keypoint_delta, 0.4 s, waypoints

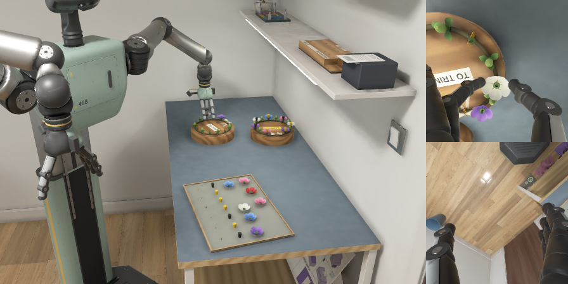R -360 551 896, 0 100 0, 60 0 80, 126, tips 0 -75 145, 23 74 147, 0 74 147, -23 74 147. L -47 853 2054, 0 100 0, -24 0 97, 34, tips 0 27 145, 23 -97 134, 0 -25 147, -23 -99 132. Base. Camera 944, 0 45 89, 100 1 0

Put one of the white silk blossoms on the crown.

R500500499500501501500500501 L499502500503500496501500504t500499500i500496497m500502500r500500500 B500500499
